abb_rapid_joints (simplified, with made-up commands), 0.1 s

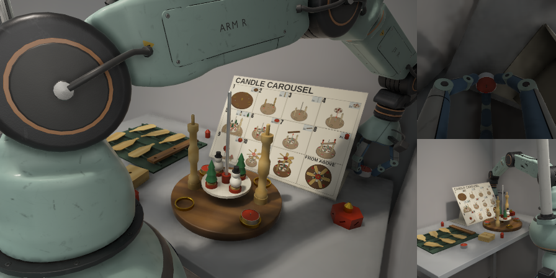R joints 27 64 48 10 63 -121, 591 -286 44, 1 9 -100, 1 100 9, 32, tips 0 -24 146, 21 12 146, -21 12 146. Torso joints 279. Base. Camera -165 -273 399, 77 50 -40, 55 -83 1
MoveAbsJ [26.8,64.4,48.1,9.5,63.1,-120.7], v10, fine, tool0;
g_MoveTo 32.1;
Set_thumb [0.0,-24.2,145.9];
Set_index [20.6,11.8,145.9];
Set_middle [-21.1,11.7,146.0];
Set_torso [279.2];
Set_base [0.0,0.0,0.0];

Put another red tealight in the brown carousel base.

MoveAbsJ [28.4,56.9,61.0,10.2,58.1,-123.4], v600, fine, tool0;
g_MoveTo 17.4;
Set_thumb [0.0,-16.9,143.4];
Set_index [10.7,6.5,141.6];
Set_middle [-10.9,6.3,141.8];
Set_base [0.0,0.2,0.0];
